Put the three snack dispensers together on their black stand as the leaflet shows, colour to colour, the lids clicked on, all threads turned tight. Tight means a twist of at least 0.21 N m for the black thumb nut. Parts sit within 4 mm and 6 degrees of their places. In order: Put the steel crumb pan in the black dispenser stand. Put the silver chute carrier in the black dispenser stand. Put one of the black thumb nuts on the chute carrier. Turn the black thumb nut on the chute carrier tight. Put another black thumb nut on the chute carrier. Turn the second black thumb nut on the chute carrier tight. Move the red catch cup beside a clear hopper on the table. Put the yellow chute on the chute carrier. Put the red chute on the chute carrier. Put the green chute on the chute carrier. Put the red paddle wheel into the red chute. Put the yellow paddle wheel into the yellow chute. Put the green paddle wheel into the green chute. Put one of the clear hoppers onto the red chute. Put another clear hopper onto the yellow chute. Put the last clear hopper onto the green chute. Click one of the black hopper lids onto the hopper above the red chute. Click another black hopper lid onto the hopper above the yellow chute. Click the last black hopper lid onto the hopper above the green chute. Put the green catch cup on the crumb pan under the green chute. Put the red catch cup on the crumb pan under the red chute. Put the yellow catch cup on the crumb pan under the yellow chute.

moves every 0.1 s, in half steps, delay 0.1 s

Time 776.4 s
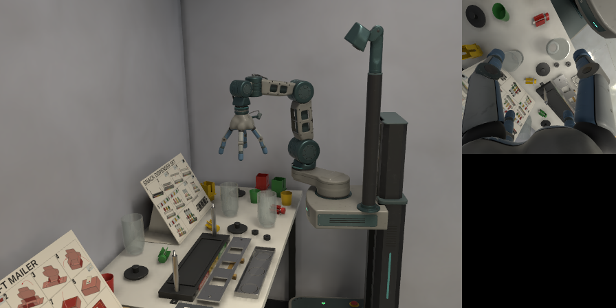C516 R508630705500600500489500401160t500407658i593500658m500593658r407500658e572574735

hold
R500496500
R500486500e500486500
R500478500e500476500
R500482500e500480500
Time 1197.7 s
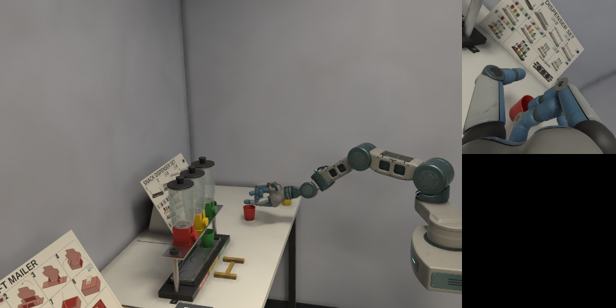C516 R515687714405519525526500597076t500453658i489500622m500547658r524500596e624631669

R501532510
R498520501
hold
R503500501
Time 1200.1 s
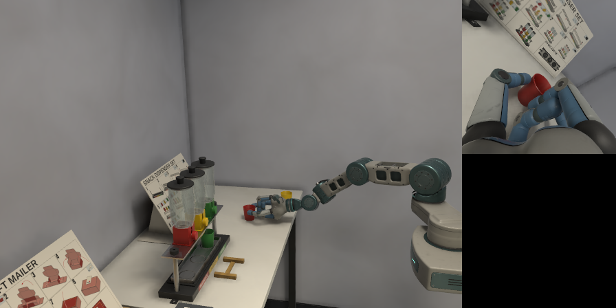C516 R517702718405519526526500596055t500467657i489500622m500541659r524500596e624646672

Rm500495500
Rm500495500
Rm500495500
Rm500495499
Rm500494499
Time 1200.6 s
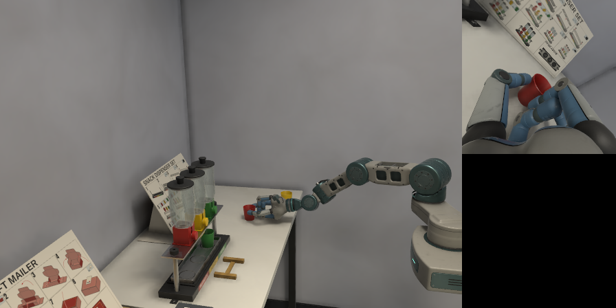C516 R517702718405519526526500596049t500467658i489500622m500535659r524500596e624646672

R500498500t500502499m500494498
R500492500
R499484498t500504498m500495499
R499470490t500505498
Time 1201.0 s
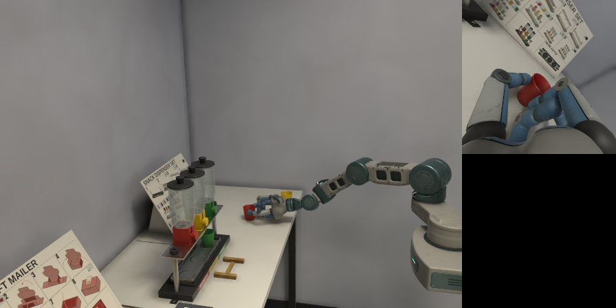C516 R517701718405519526526500596048t500466658i489500622m500533659r524500596e624644672

R497462478t500506498
R491462454
R485468431500498500500
R482474409
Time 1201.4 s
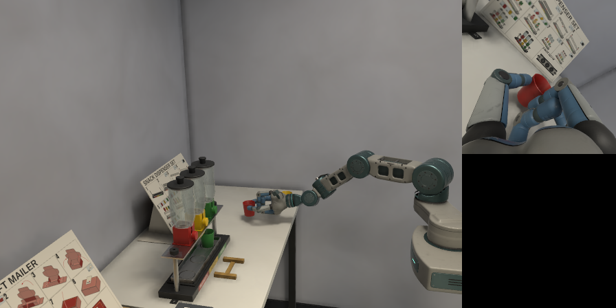C516 R516694711405519526526500597047t500468657i489500622m500534659r524500596e623633667

R483480398498498501500
R483486392500498500500e476456441
R483490392500498500500
R482492390500498500500
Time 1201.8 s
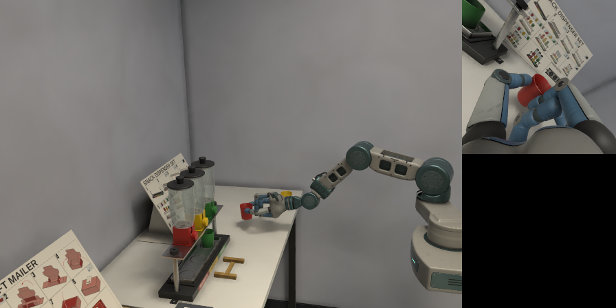C516 R513690692405519524525500597047t500469657i489500622m500534659r524500596e619625659

R482494390
R482496390500498500500
R484496389e464476417
R484496389e467486406
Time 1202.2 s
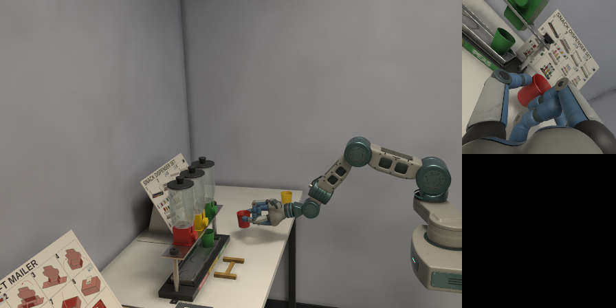C516 R510689666404519522523500597047t500469657i489500622m500535659r524500596e610616640

R484496389500500500500
R482498390
R480500391503500501500
R482500390503500501500
